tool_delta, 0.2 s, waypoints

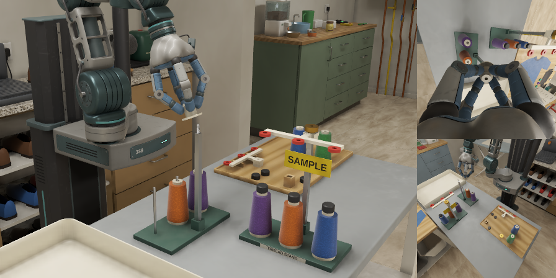R -43 295 1087, 34 91 -24, 18 -31 -93, 20, tips 0 -20 157, 20 0 157, 0 19 158, -20 0 157. Base. Camera 1398, 0 33 94, 100 -1 0

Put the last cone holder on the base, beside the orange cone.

R455523519512488498485t500514493i479500488m500476487r522500488 B500500501
